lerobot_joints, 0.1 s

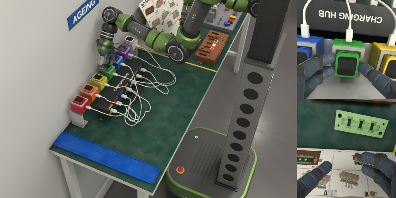R joints 0 -24 123 -39 -89 -100, 335 -289 157, 8 1 -100, -15 99 0, 46, tips 0 -32 146, 12 31 147, -12 31 147. L joints -9 9 90 -41 -100 -86, 526 221 144, 6 0 -100, -1 100 0, 35, tips 0 27 146, 12 -25 147, -12 -25 147. Torso joints 827. Base. Camera -214 1330 1292, 30 -63 -72, -90 -43 0
{"right_j1.pos": 0.2, "right_j2.pos": -23.8, "right_j3.pos": 123.4, "right_j4.pos": -38.7, "right_j5.pos": -88.6, "right_j6.pos": -99.8, "right_grip.pos": 36, "right_thumb_x.pos": 0.0, "right_thumb_y.pos": -31.9, "right_thumb_z.pos": 146.0, "right_index_x.pos": 11.5, "right_index_y.pos": 31.2, "right_index_z.pos": 146.9, "right_middle_x.pos": -11.5, "right_middle_y.pos": 30.9, "right_middle_z.pos": 146.6, "left_j1.pos": -9.3, "left_j2.pos": 8.7, "left_j3.pos": 89.8, "left_j4.pos": -40.9, "left_j5.pos": -100.3, "left_j6.pos": -86.0, "left_grip.pos": 28, "left_thumb_x.pos": 0.0, "left_thumb_y.pos": 26.8, "left_thumb_z.pos": 145.6, "left_index_x.pos": 11.5, "left_index_y.pos": -25.1, "left_index_z.pos": 146.8, "left_middle_x.pos": -11.5, "left_middle_y.pos": -25.0, "left_middle_z.pos": 146.6, "t1.pos": 827.0, "forward.pos": 0.0, "left.pos": 0.0, "turn_left.pos": 0.0}

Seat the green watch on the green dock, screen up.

{"right_j1.pos": 0.2, "right_j2.pos": -23.8, "right_j3.pos": 123.4, "right_j4.pos": -38.7, "right_j5.pos": -88.6, "right_j6.pos": -99.8, "right_grip.pos": 36, "right_thumb_x.pos": 0.0, "right_thumb_y.pos": -31.7, "right_thumb_z.pos": 146.0, "right_index_x.pos": 11.5, "right_index_y.pos": 31.0, "right_index_z.pos": 146.9, "right_middle_x.pos": -11.5, "right_middle_y.pos": 30.2, "right_middle_z.pos": 146.5, "left_j1.pos": -9.3, "left_j2.pos": 8.8, "left_j3.pos": 89.5, "left_j4.pos": -40.9, "left_j5.pos": -100.1, "left_j6.pos": -85.9, "left_grip.pos": 31, "left_thumb_x.pos": 0.0, "left_thumb_y.pos": 29.8, "left_thumb_z.pos": 145.6, "left_index_x.pos": 11.5, "left_index_y.pos": -28.1, "left_index_z.pos": 146.8, "left_middle_x.pos": -11.5, "left_middle_y.pos": -29.0, "left_middle_z.pos": 146.6, "t1.pos": 826.9, "forward.pos": 0.2, "left.pos": -0.1, "turn_left.pos": 0.0}
